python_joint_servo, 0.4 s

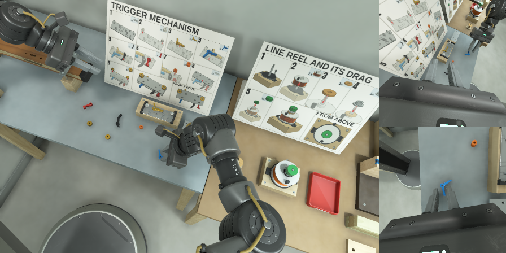R joints 71 19 -86 78 -72 5 -154, 504 -70 40, -21 37 -91, 86 51 0, 20. L joints 46 51 -32 119 -70 -10 -99, 539 222 226, 44 -62 -65, -82 -57 0, 26. Torso joints 829. Base. Camera 309 -231 843, 37 18 -91, 61 -79 9
right.servo_j([1.233, 0.333, -1.501, 1.368, -1.265, 0.089, -2.688])
right.gripper.move(0.020)
left.servo_j([0.806, 0.897, -0.556, 2.070, -1.217, -0.174, -1.721])
left.gripper.move(0.026)
torso.move(0.829)
base.move(0.000, 0.000, 0.000)

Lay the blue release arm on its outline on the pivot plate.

right.servo_j([1.249, 0.332, -1.548, 1.368, -1.225, 0.111, -2.677])
left.servo_j([0.802, 0.897, -0.556, 2.069, -1.214, -0.175, -1.725])
torso.move(0.831)
